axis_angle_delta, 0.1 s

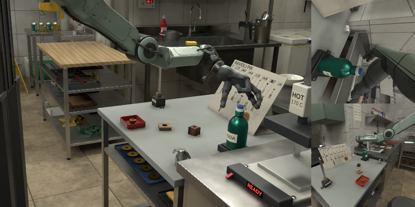R 749 203 209, -3 -76 -65, 100 -6 2, 115, tips 19 -13 148, 30 126 149, 8 125 150, -13 48 80. Base. Camera 256 -1158 663, 11 94 -31, 99 -10 4

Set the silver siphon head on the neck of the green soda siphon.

position: 0.0 0.1 0.2; thumb: 0.0 0.3 0.1; index: 0.0 -0.2 0.1; middle: 0.0 -0.1 0.0; ring: 0.0 0.0 0.0
base: 0.0 0.0 0.0
